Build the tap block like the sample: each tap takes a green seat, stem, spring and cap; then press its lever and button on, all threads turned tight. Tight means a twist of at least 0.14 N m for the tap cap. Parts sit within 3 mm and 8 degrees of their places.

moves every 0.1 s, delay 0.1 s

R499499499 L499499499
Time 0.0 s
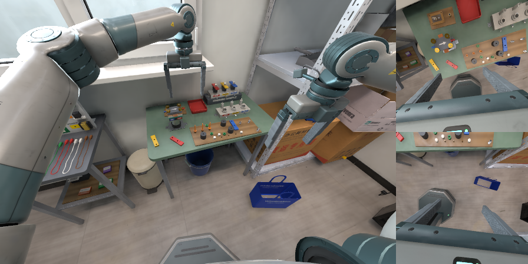C545 R576591321500600500600500509128e651542287 L489582388500600500600500509128e427527330

B504498504
B514493516
B527488530
B538483542
L499503503 B545480550
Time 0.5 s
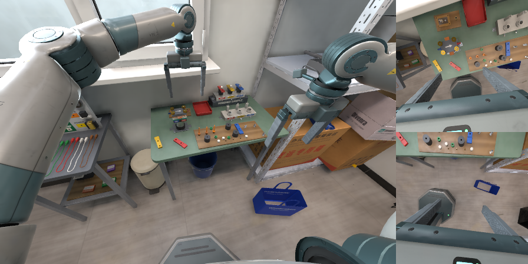C544 R576591322500600500600500509128e651543285 L489582389500600500600500509128e428527331

B547479553
B544480549
B536484541
B525489529
B512495514
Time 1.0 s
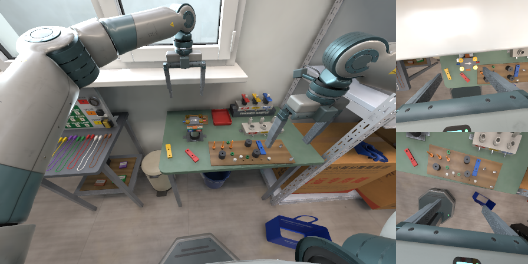C545 R576591320500600499600500509128e651542286 L489582387500600499600500509128e426526329

hold
hold
hold
hold
hold
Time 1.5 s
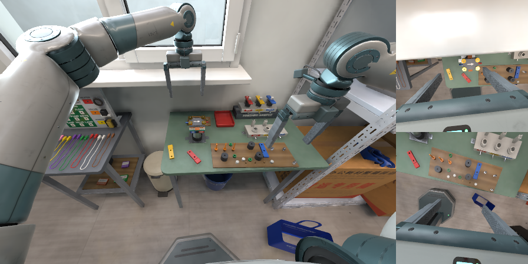C545 R576591321500600500600500509128e651543288 L489582388500600500600500509128e427527331

hold
hold
hold
hold
hold
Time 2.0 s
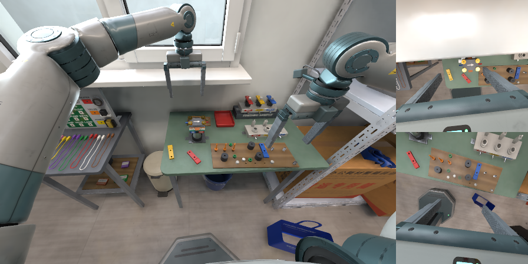C545 R576591321500600500600500509128e651543287 L489582388500600500600500509128e427527331

R497506503500512500490 L486499496
R495514508500524500470 L472499491
R492530514500539500500 L455499487
R490543519500549500478 L445499484
R489555523500556500500e492515516 L440499483
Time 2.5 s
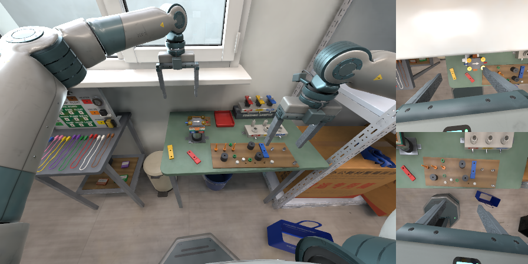C545 R574599325500600499596500473077e650545290 L478582385500600500600500509128e414527328

R488560525501559500480 L439499482
R488561526501560500500 L438499481
R488562525501560500479 L437499481
R488562525501560500500 L437499482
R488560525501558500491e484522523 L437499482e452504474
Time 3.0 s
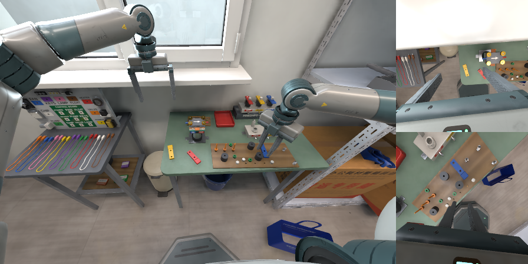C545 R571622335500600499552499415036e647551297 L455582379500600500600500509128e396528322

R490550521501549500500 L438500482e455503473
R492538516501538500500 L437499482
R495522509501523500500 L437499481
R497510504501512500500 L437499481
R499503501 L437499481
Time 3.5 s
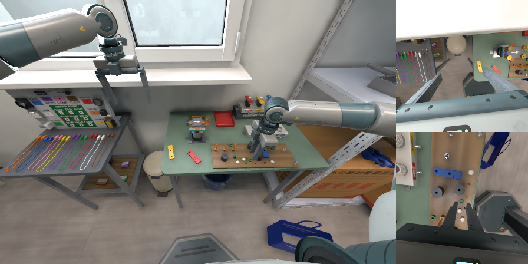C545 R568639342500600499497499400027e642558304 L430582373500600500600500509128e376529311

L438499482
L438499482
L438500482e469505467
L438500482
L440499483
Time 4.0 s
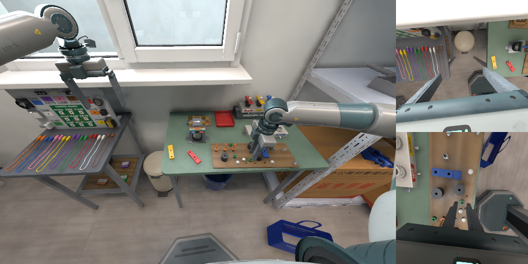C545 R568640343500600500495500400027e642559304 L404582367500600500600500509128e360532298

L448499485
L460499488
R500499499 L475499492
hold
hold
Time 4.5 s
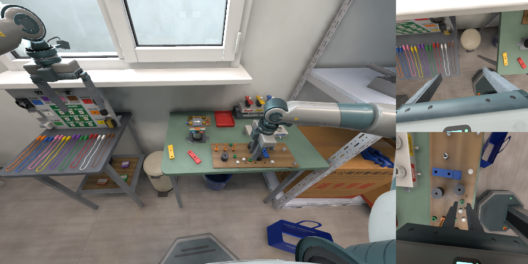C545 R568640343500600500495500400027e643559304 L387582363500600500600500509128e352534288

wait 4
R500498499 L501498498
hold
hold
hold
R500509499
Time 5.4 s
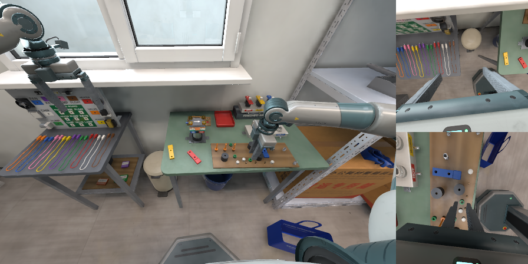C545 R568639343500600500495500400027e642559304 L386582363500600500600500509128e351534288

R500519499
R500525498
R500524499
R501516499
hold
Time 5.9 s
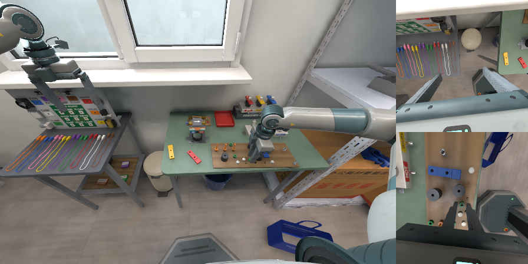C545 R568647343500600500495500400027e642562305 L386582363500600500600500509128e351534288

R500503499
R500500499500500500487
hold
hold
hold
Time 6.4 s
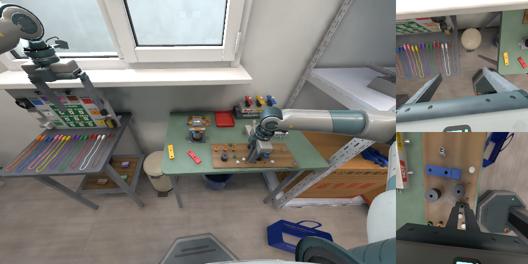C545 R568648343500600500495500400016e642563305 L386582363500600500600500509128e351534288

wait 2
R501487499500497500500
R501475501500494500500
R504470505500491500500
R509473511500489500500
R519480524500488500500e503489497
R529486536500487500500e503491497
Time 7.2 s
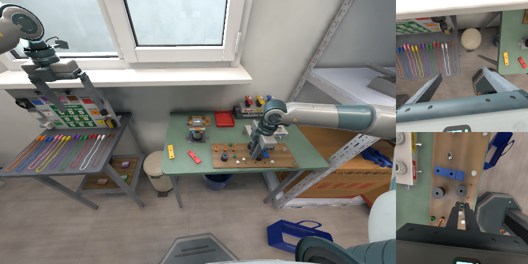C545 R570640345500600500505500400016e643559303 L386582363500600500600500509128e351534288

R537490547500486500500e501493498
R541493552500485500500e499496501 L500499499
R543493554501484500500e497497504
R543493555501483500500
R543493555501483499500
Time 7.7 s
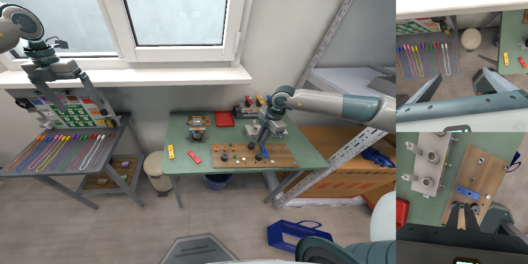C545 R583636362500600499523499403016e643557303 L386582363500600500600500509128e351534288

R543493555501483499500
R543494554501483499500
R541495552501484499500
R533500543501485499500
R524505531501488499500
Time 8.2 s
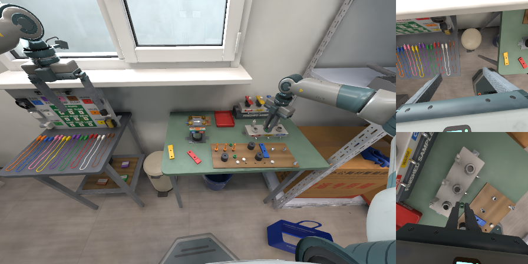C545 R603634386500600499547499412016e638557310 L386582363500600500600500509128e351534287

R514508517501492499500
R506509508
R502506502501498500500
hold
hold
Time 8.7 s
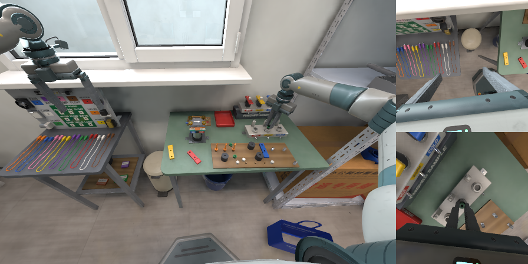C545 R608637392500600500555500417016e636559312 L386582363500600500600500509128e351534287

hold
hold
R498500498
R497501497
R498502498
R499502498
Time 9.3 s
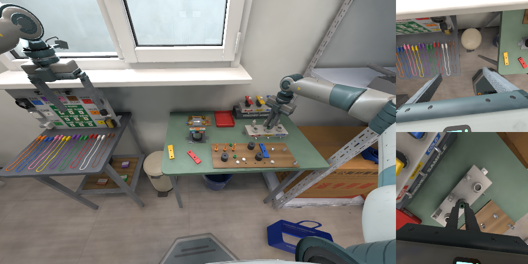C545 R607638391500600500555500417016e636559312 L386582363500600500600500509128e351534287

hold
R499501499
R500501498
R500500497
R501499499
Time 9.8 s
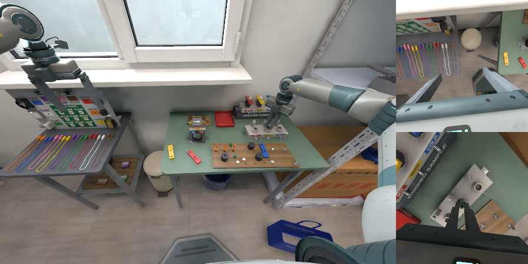C545 R607639391500600500555500417016e636559311 L386582363500600500600500509128e351534287

R501499501
R500499501
R498499500
R498500499
R499501498
